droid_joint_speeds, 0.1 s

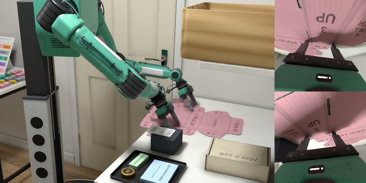R joints 51 9 -102 80 18 -77 113, 556 15 21, 54 -15 -83, 34 94 5, 80. L joints 15 23 -17 76 35 -53 -13, 661 301 17, 51 -22 -83, 33 94 -4, 80. Torso joints 830. Base. Camera 546 -1505 749, -11 93 -34, 99 12 1

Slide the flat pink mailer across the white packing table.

[0.15, 0.15, -0.07, 0.13, 0.06, 0.31, -0.42, 0.27, 0.00, 0.00, 0.00, -0.01, 0.00, 0.00, 0.00, 0.27, 0.000, 0.000, 0.000, 0.00]
